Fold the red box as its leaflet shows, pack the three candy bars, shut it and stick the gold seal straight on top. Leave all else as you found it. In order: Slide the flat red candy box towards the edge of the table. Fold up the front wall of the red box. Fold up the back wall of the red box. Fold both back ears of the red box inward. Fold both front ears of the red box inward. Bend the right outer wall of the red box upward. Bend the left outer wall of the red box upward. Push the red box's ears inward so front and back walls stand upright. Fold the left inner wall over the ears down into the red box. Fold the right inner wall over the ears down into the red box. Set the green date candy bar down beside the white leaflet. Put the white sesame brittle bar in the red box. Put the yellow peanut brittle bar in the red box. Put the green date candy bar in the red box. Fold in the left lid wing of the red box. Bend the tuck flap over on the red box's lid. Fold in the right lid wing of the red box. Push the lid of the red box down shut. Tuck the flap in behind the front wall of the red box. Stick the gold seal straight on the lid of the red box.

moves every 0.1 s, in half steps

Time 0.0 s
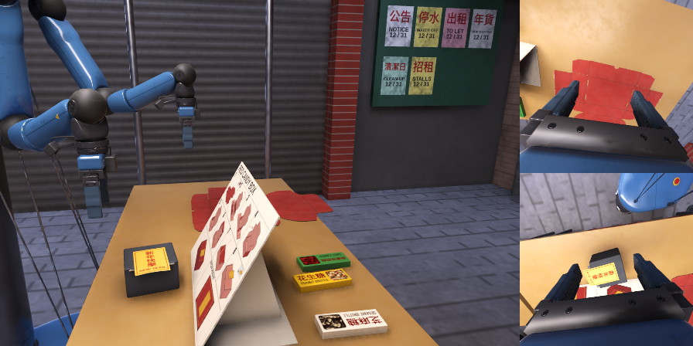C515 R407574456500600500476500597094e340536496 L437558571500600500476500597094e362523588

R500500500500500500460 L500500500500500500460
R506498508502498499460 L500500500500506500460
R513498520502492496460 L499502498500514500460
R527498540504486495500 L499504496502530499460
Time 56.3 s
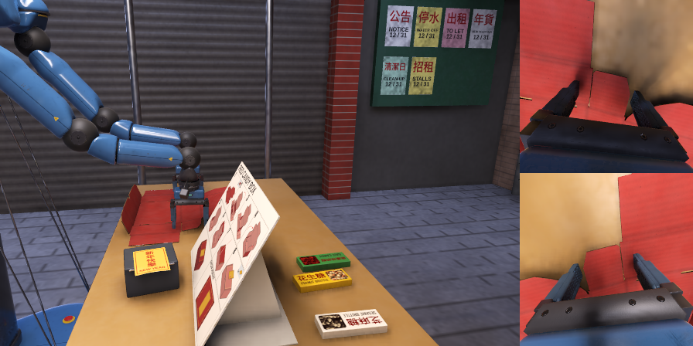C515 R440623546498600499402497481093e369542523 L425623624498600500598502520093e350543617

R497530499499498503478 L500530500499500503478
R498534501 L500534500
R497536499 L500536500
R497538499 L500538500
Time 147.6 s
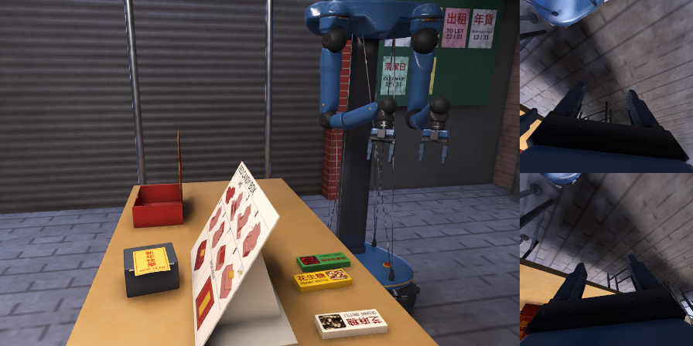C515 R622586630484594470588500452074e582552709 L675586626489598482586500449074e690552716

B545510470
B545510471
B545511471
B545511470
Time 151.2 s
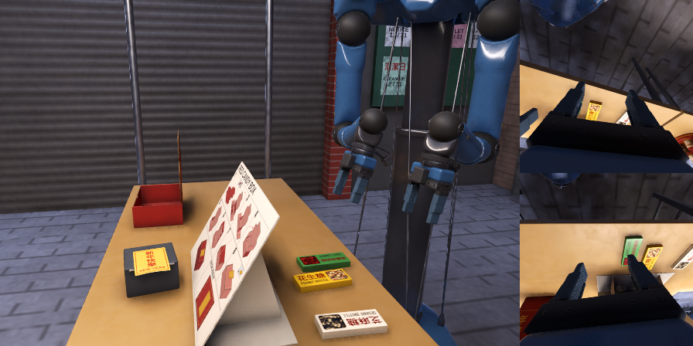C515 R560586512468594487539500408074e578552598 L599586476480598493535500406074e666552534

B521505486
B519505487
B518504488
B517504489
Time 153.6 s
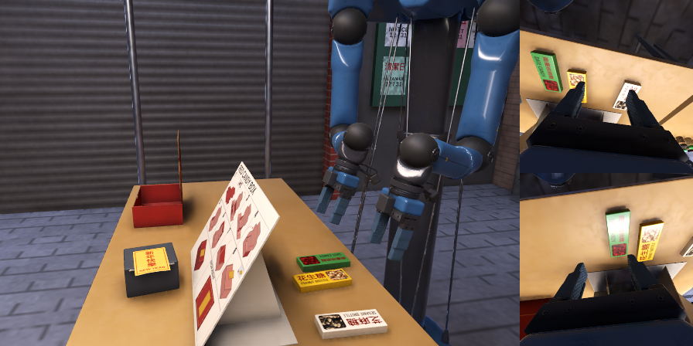C515 R544594492467594491527500404074e571552577 L566594442474597495522501402074e641550500

R493534471 L435534425498504508500
R493534468500502500500 L436534423497506507500
R494536470500504500500 L435532425496506508500
R494530473 L443530433497504507500
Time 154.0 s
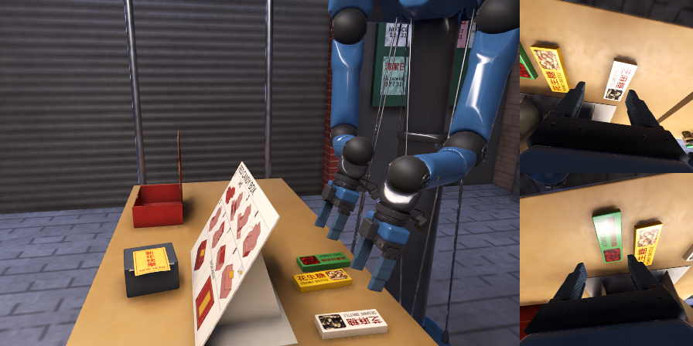C515 R543602486466594492524500403074e570551571 L552602426469595495518500402074e628545487

R494526477499502498500 L452526443497504507500
R499518484499502498500 L466516460
R501510490 L479508476499502503500
L491504490499500503500
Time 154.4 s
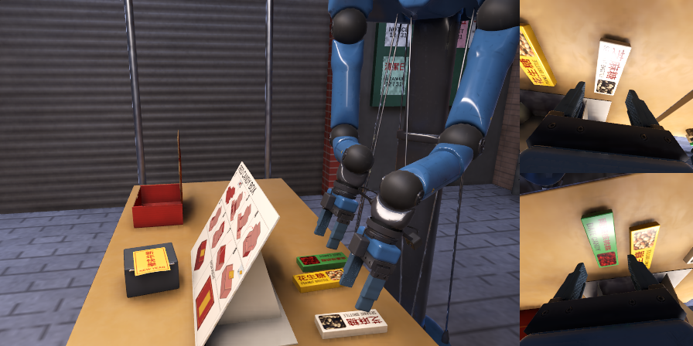C515 R542606482467594492523500403074e570551567 L545605418466594495516500401074e620538478

hold
hold
L500498500
hold
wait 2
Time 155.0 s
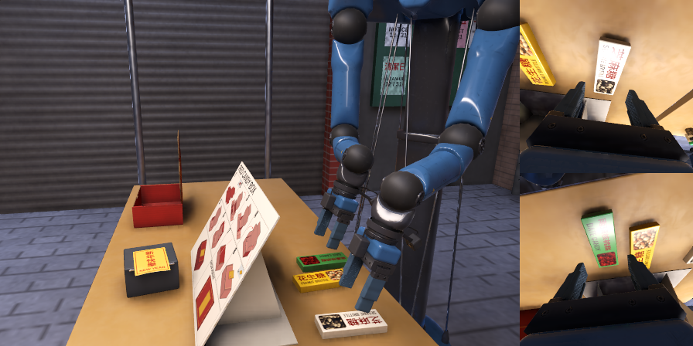C515 R542606482467594492523500403074e570551567 L545606418466594495516500401074e620538478

L498498501
hold
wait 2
R498510501 L499510498
R498524501 L497522499
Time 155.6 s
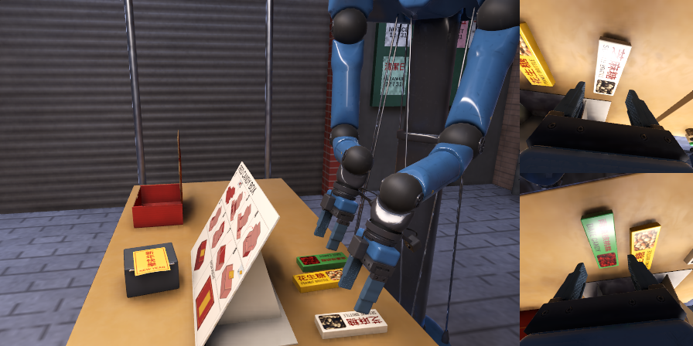C515 R542607482467594492524500403074e570551567 L545607418466594495516500401074e620538478

R498538501 L496536501
R498548501 L493548500500502500500
R497550502500502500500 L494552499
R498546501 L496546501
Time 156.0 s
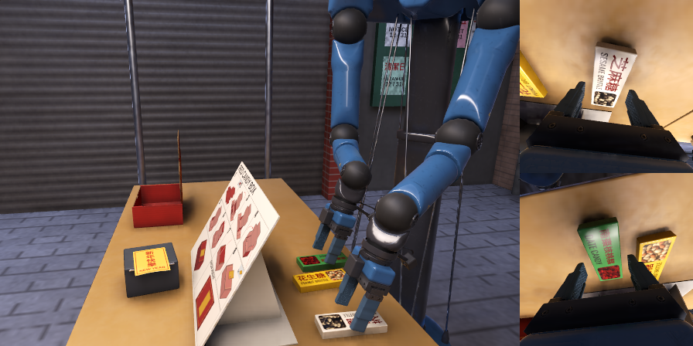C515 R541618483467594492522500403074e569550566 L544618418466594495515500401074e617535474

R500532500 L498532501
R500516500 L500516500
R500506500 L501506502
hold
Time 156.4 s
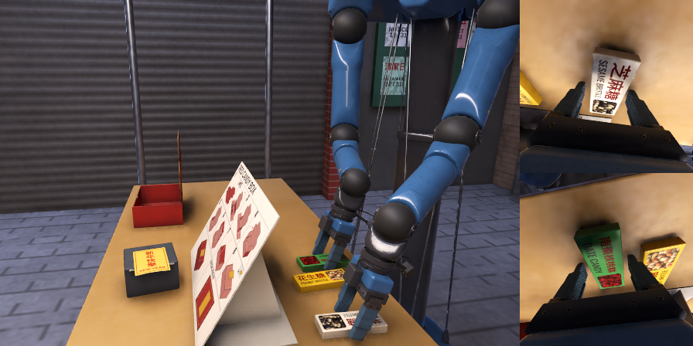C515 R541621483467594492523500403074e569550565 L543621418466594495515500401074e615533473

hold
R500500500500500500497 L500500500500500500497
hold
hold
hold
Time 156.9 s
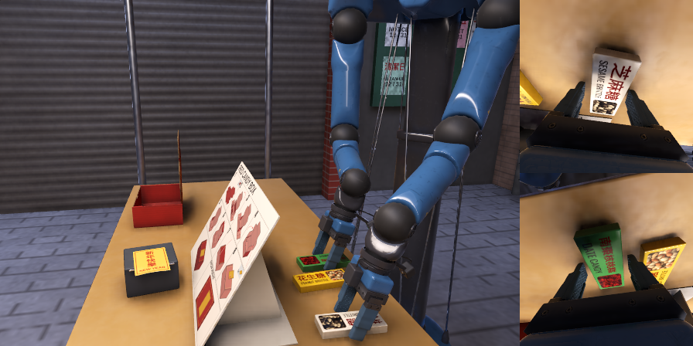C515 R541621483467594492523500403072e569550565 L543621418466594495515500401073e615533473

R501498502500500500497 L500498500500500500497
R500498500500500500497 L500498500500500500497
R500500500500500500497
R500500500500500500497 L500500500500500500497
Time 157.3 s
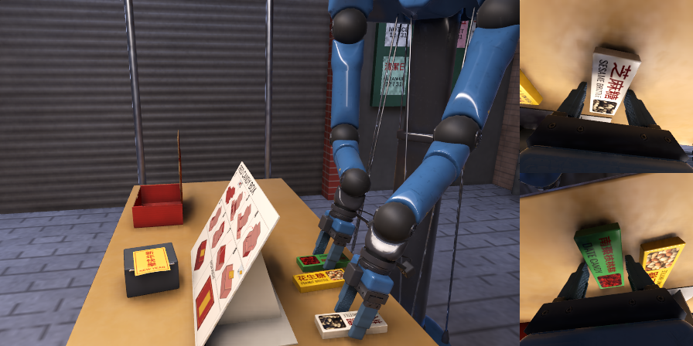C515 R541621483467594492523500403066e569550565 L543621418466594495515500401068e615533473

R500500500500500500497
R500498500500500500497 L500498500500500500497
R500498500500500500497
R501500502500500500497 L501500502500500500497
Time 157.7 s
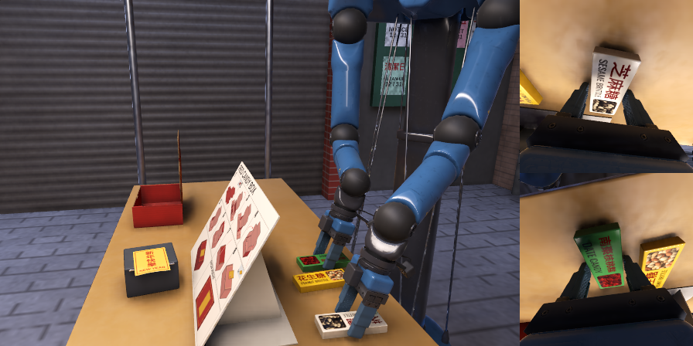C515 R541621483467594492523500403060e569550565 L543621418466594495515500401062e615533473

R501500502500500500497
R500500500500500500497 L500500500500500500497
R500500500500500500497
R500498500500500500497 L500498500500500500497
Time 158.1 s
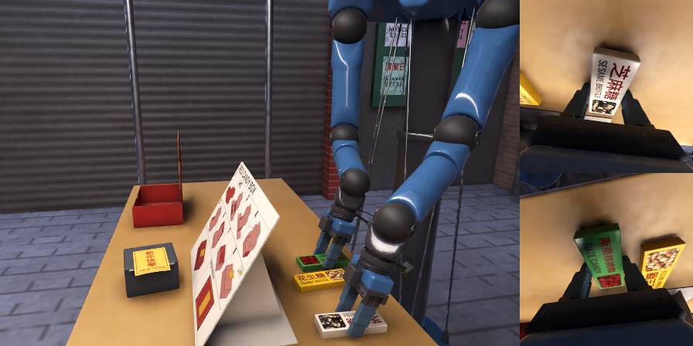C515 R541621483467594492523500403055e569550565 L543621418466594495515500401056e615533473

R500498500500500500497
L500498500500500500497
hold
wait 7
R501490502 L501490502
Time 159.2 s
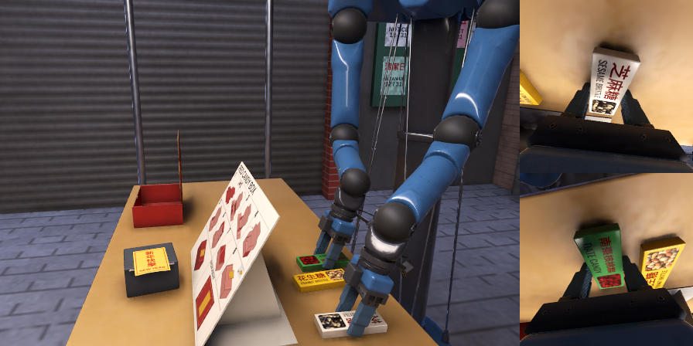C515 R541621483467594493523500403054e569550565 L543621418466594495515500401055e615533472

R499480503 L501480502
R497470507 L503466505500498500500
R491462516500498500500 L512454514499494498500
R477462534 L527446530501488497500
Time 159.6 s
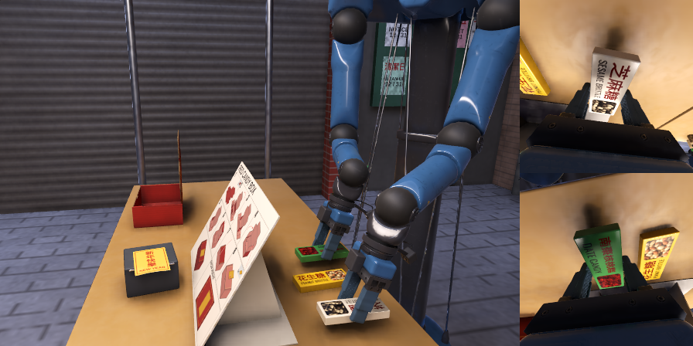C515 R540614485467594492524500403054e569551568 L545613420467594494518500402055e619537477

R464468553501496497500 L544446548504480495500
R451478574502494496500 L559450566503470493500
R440488586501494497500 L571456580504464492500
R431494590501496497500 L581460588506462491500
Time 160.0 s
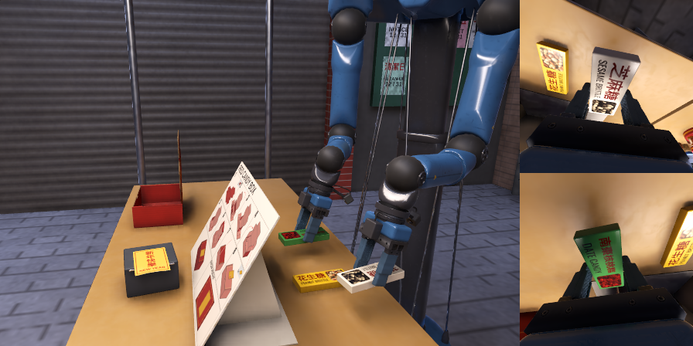C515 R528610502470595491527500404054e571552581 L559602435474596490541501409055e632547492

R424496587502496496500 L582462590506460491500
R420498585502498496500 L583462591506460491500
R415500579502500496500 L582464590506460491500
R410500568 L574468581504464492500
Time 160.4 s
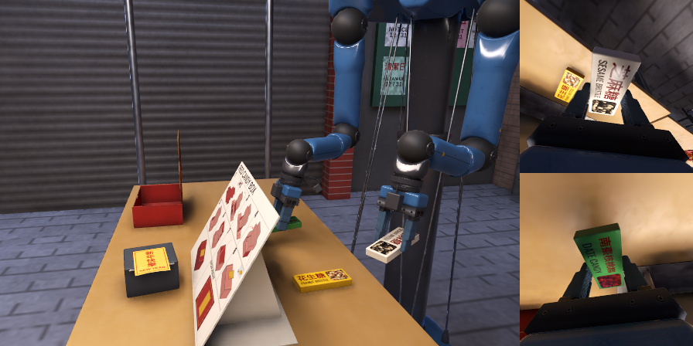C515 R510610520474596492529499404054e575551587 L577593455483598487566501425055e648551508

R403500556 L562472567504470492500
R394500540501500502500 L545480549503478493500
R387498523499500503500 L527488530502486496500
R383498509501500504500 L512496514503494498500
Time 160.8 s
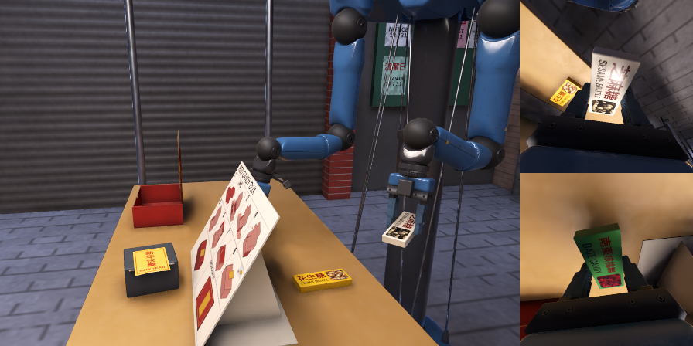C515 R486610528473596491529499404054e569552580 L586589464488598486576500435055e657552514

R380498497500500507500
R380498487
R383498477499500506500
R388496469497500507500
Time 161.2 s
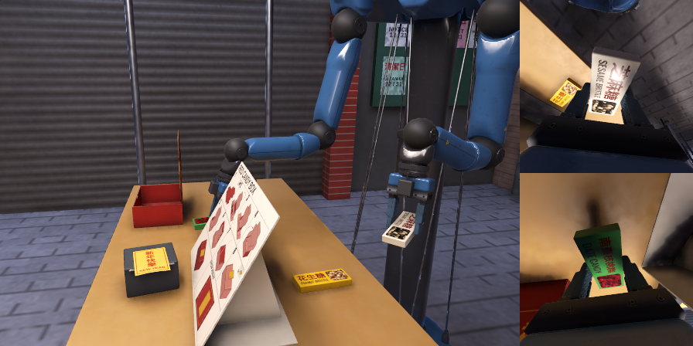C515 R460610525470595490529500404054e551549570 L586589464489598487576500436055e657552514

R393498463499502506500
R403504459501502504500
R416510458499500503500
R437520463
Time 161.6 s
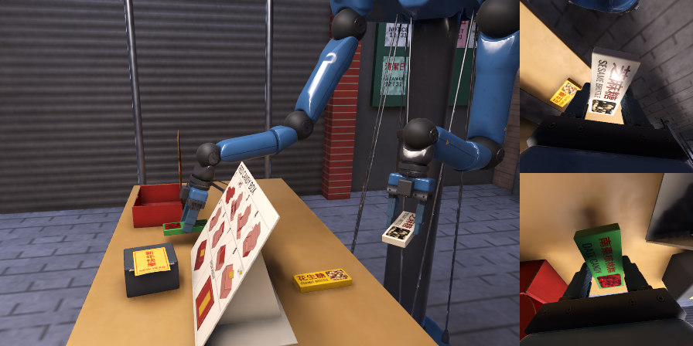C515 R440612517468594490529500404054e530539560 L586589464489598487576500435055e657552514

R455528472
R476532482
R491530490
R499522496
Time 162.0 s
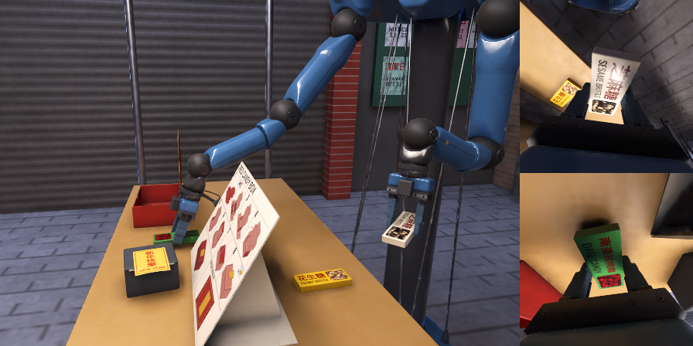C515 R435620514468594490529500404054e519530554 L586590464489598487576500435055e657552514

R502512499498500501510
R502506499
hold
hold
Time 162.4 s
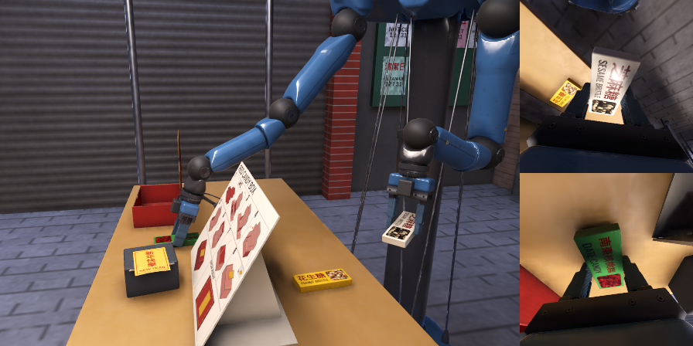C515 R436621514467594490529499404057e518529553 L586589464489598487576500435055e657552514

hold
hold
hold
hold
R500490500 L501498502
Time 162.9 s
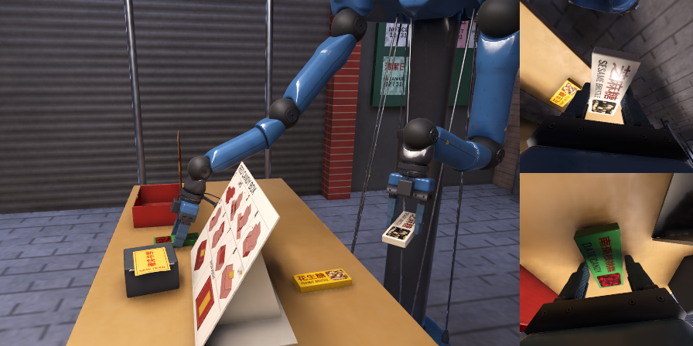C515 R436621514467594490529499404064e518529553 L586589464489598487576500436055e657552514

R501478502
R513466508
R527458515
R552458528502500499500
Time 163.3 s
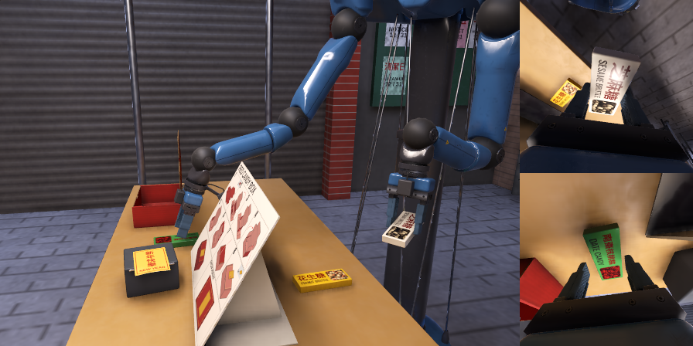C515 R440613516467594490529500404064e526536557 L586589464489599487576500435055e657552514

R573464537
R596478542501500497500
R610490542502500496500
R617498534502500496500
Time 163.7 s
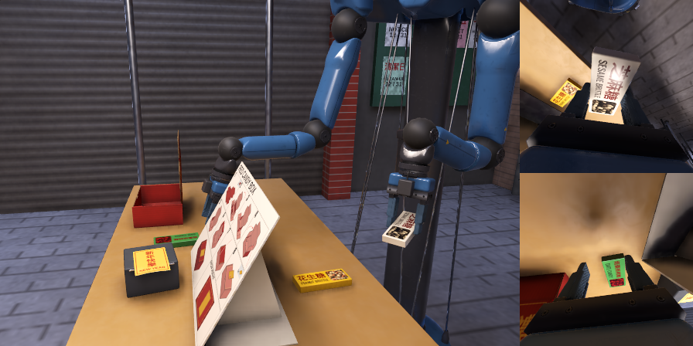C515 R461609525469595491529500404064e547547568 L586589464489598487576500435055e657552514

R620500525501500494500
R622502517503500493500
R624502508503500493500
R622502495501500494500
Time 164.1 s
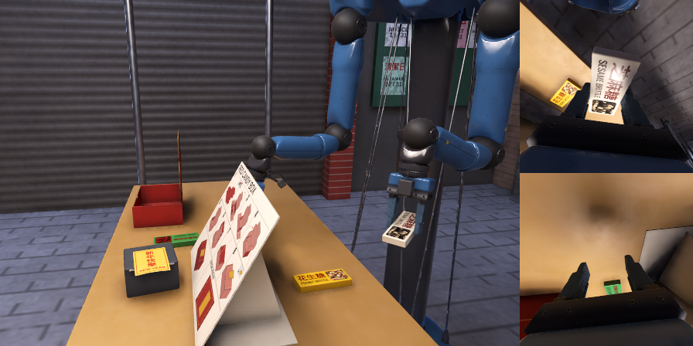C515 R488609528473596492529500404064e567552578 L586589464489599487576500436055e657552514

R618502481
R610502462
R603502445
R595502429500500500500
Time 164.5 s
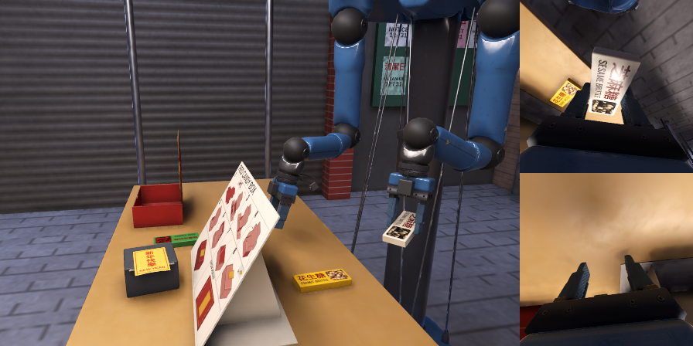C515 R512609518473596493529501404064e575551586 L586589464489598487576500436055e657552514

R586502416498500501509
R575500404
R562498398501500497500
R548494388500500493500
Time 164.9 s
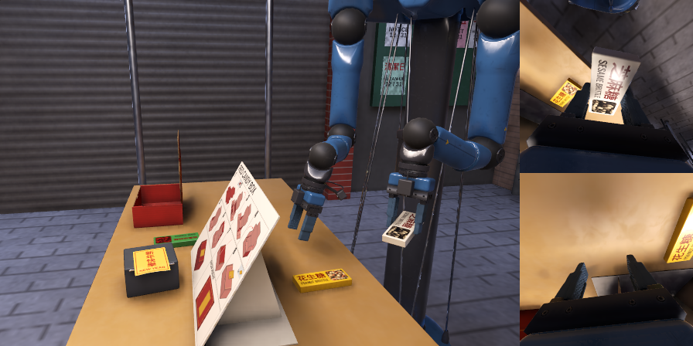C515 R527608497473596493528501404073e570552579 L586589464489598487576500436055e657552514

R539494382501500490500
R535494380503500491500
R533492381503500491500
R528492394501500490500
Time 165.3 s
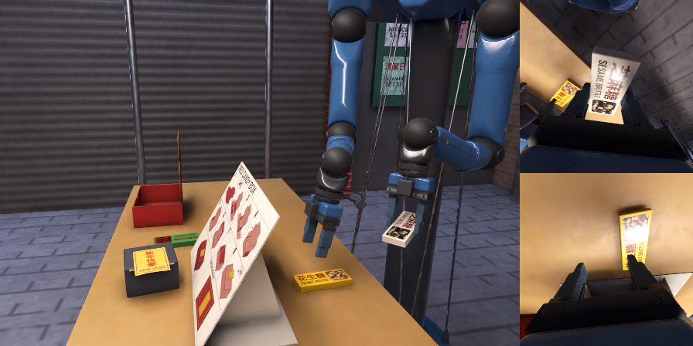C515 R534607471480598495528501404073e565548555 L586589464489598487576500436055e657552514

R523494412500500493500
R518496437499500496500
R510496462499500496500
R506498484
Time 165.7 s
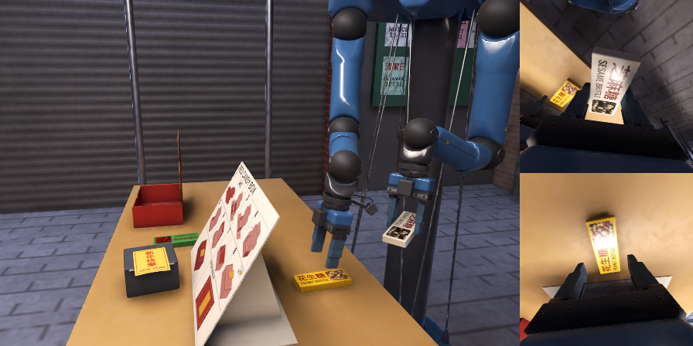C515 R537606459483598495528500404073e563542540 L586589464489598487576500435055e657552514

hold
hold
hold
R498510501
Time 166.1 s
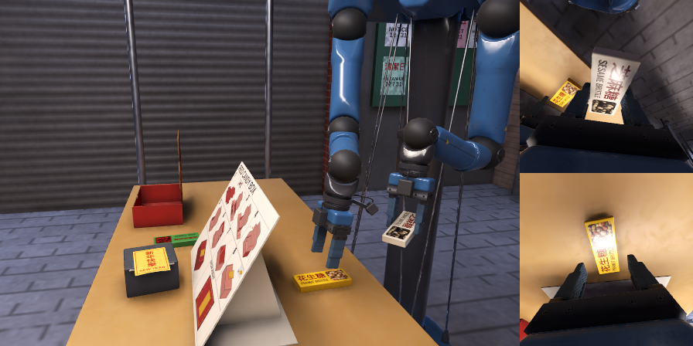C515 R538607459483598495528500404073e563541540 L586589464489598487576500435055e657552514

R497522499
R497536499500502500500
R496546501
R496548501500502500500
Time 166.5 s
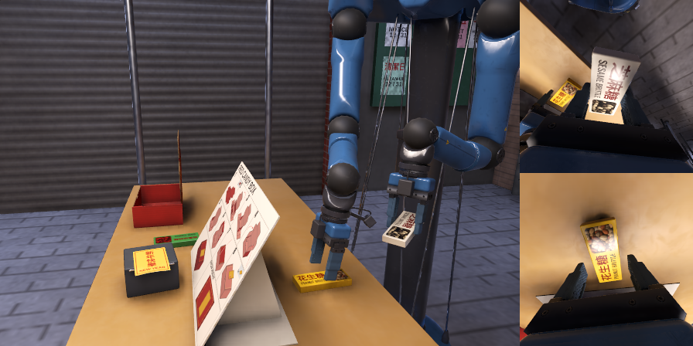C515 R537616459483599496527500404073e562541538 L586589464489598487576500435055e657552514

R498544501
R500532500
R500516500
R500506500
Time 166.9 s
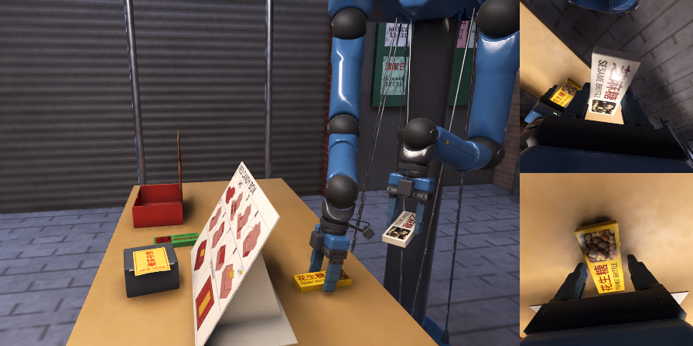C515 R537622459483599496526500404073e562539536 L586589464489598487576500435055e657552514

hold
hold
R500498500500500500497
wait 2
R501500502500500500497
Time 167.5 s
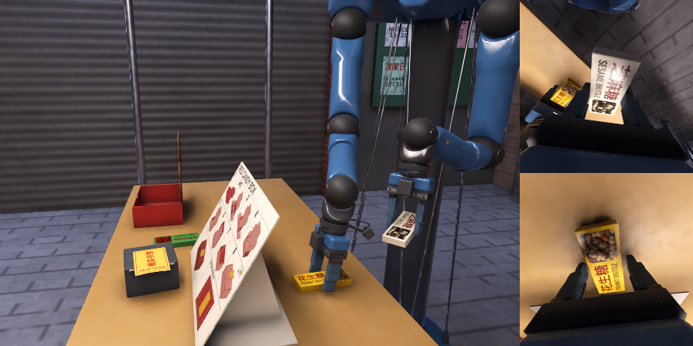C515 R537622459483599496526500404070e562539536 L586589464489598487576500435055e657552514

R501500502500500500497
hold
R500498500500500500497
hold
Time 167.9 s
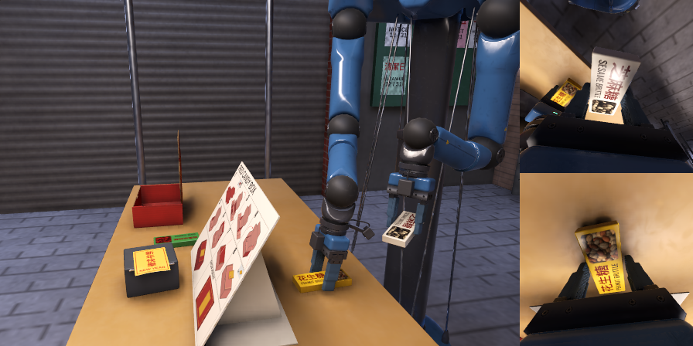C515 R537622459483599496526500404064e562539536 L586589464489598487576500435055e657552514

R500500500498500501497
R500500500
R500500500500500500497
hold
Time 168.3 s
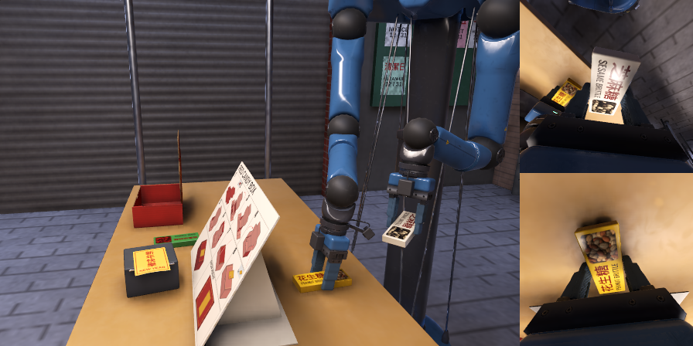C515 R537622459483598495526500404058e562539536 L586589464489598487576500435055e657552514

R500498500500500500497
hold
R500500500500500500497
hold
R500500500500500500497
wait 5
R500502500
hold
hold
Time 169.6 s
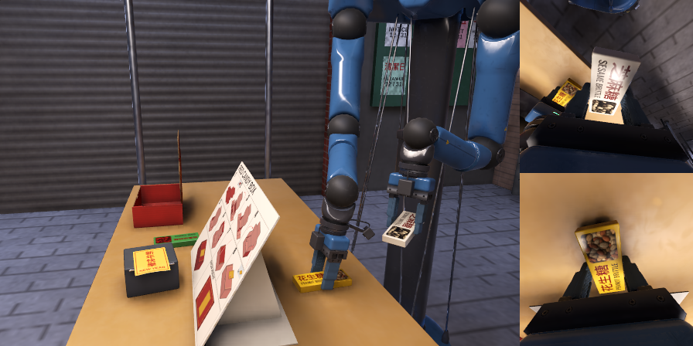C515 R537622459483598495526500403054e562539536 L586589464489598487576500435055e657552514

R500494500
R500484500
R499466503500498500500
R501454512500496500500
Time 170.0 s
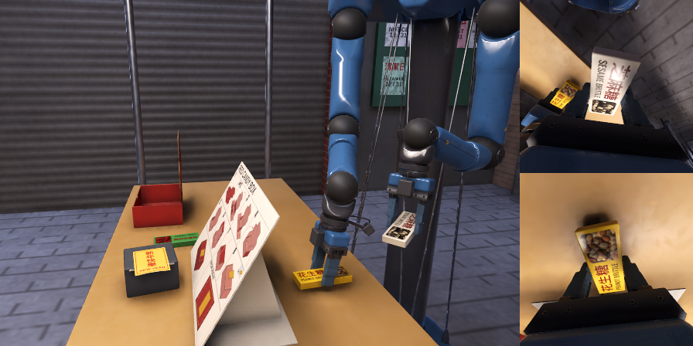C515 R536618459483598495527500404054e562540538 L586589464489599487576500435055e657552514

R503444529500488500500
R506440549500478500500
R509442571500470500500
R509444588500462500500
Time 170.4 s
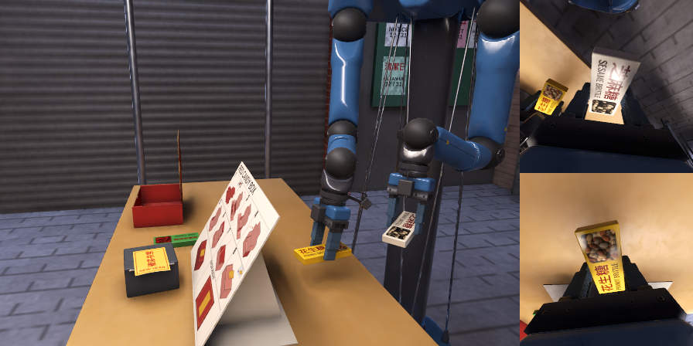C515 R538605469484598492541499409054e565547552 L586589464489599487576500435055e657552514

R511446599501458502500
R512448600503458501500
R510454590502460499500
R508460577502466499500
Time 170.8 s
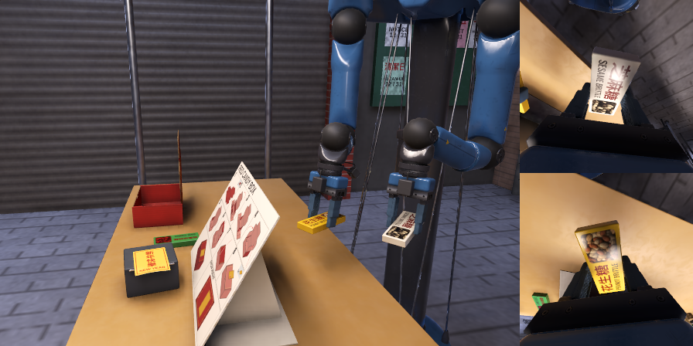C515 R540594490487598488568499426054e569551573 L586589464489598487576500435055e657552514

R506472556501476502500
R503484534501484502500
R501492516
hold
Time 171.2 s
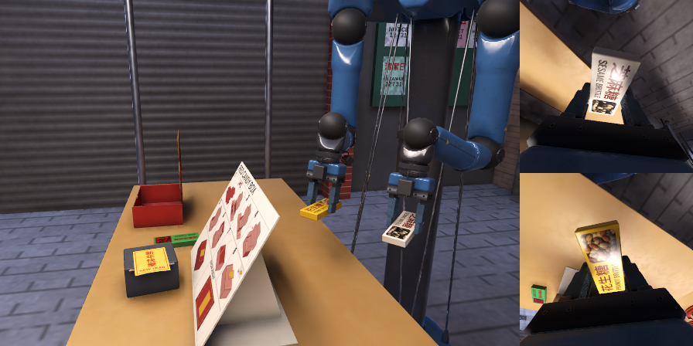C515 R541589498488598486577500436054e571552580 L586589464489598487576500436055e657552514

hold
hold
hold
B498500501
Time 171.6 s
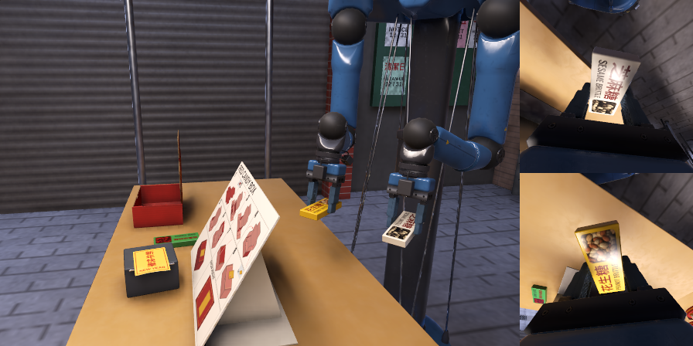C515 R541590498489598487577500436054e571552580 L586589464489598487576500436055e657552514

B495499504
B490499508
B486499511
B482498513
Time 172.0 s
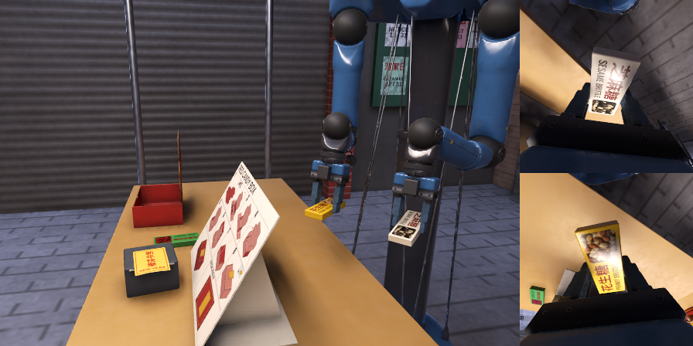C515 R545590500489598487578500438054e573552582 L591590467489599487578500438055e661552518

B478497516
B475497519
B471496521
B468496524
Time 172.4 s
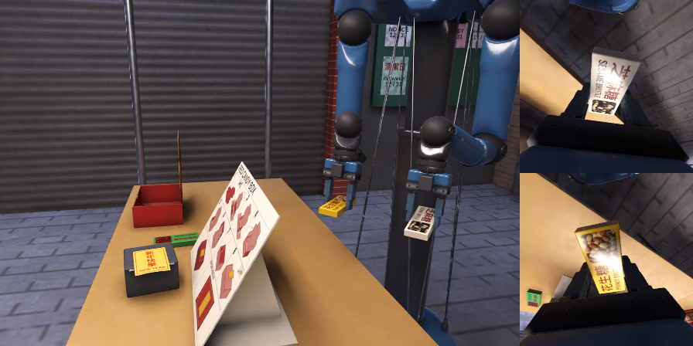C515 R556590506490598486582500443054e577552589 L603590475490599486582500442055e669552530

B464495527
R502498503 B461495530
B457494532
B454494535
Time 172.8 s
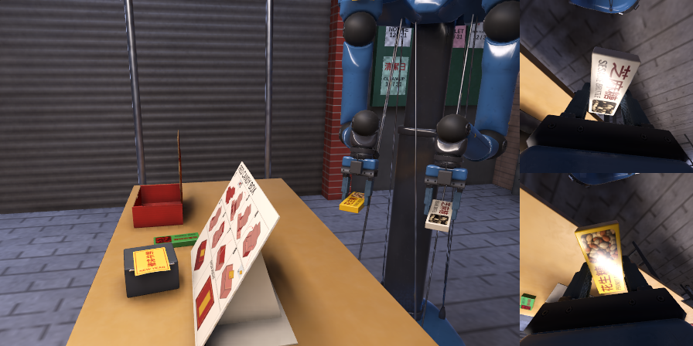C515 R571590515491598485587500451054e584552599 L621590489491599485587500450055e681552549

B451493537
B448492539
B445492541
B443492543
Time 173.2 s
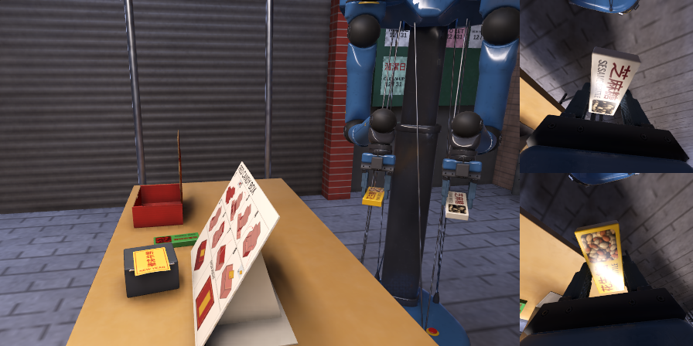C515 R589590529493598484592500462054e592552614 L642590510493599484592500462055e694552576

B441491545
B439490547
B437490548
B435490549
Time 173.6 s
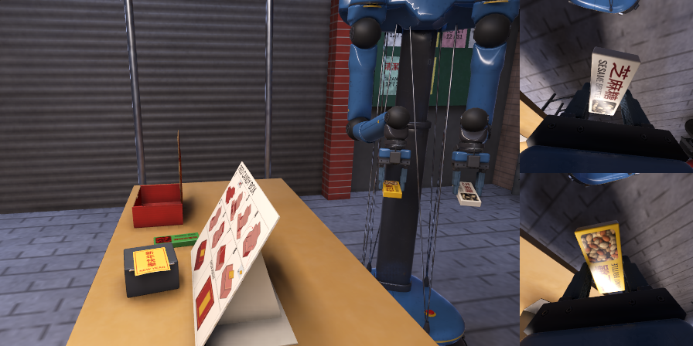C515 R608590548495598483597500476054e598552633 L664589537496599483597500476055e705552609

B432490551
B431490552
B430489553
B429489554
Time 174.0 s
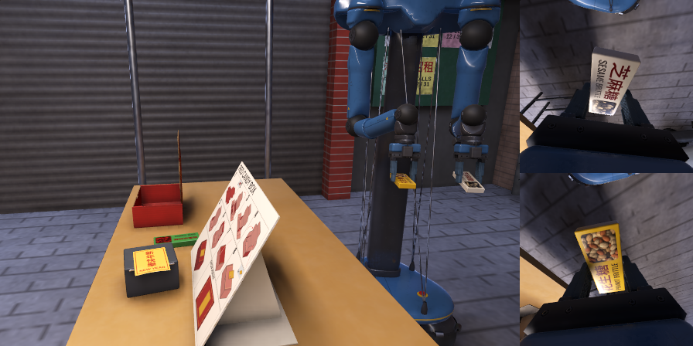C515 R626590573498598483600500492054e603552654 L683589571498598483600500492055e711552648

B428489555
B427488555
B427488555
B427488555
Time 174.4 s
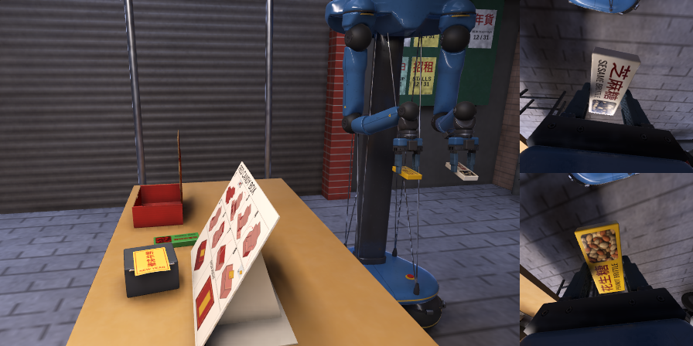C515 R640590602501598482600500509054e603552678 L696589610501598483600500509055e711552691

B427489555
B427489555
B427489555
B428488555
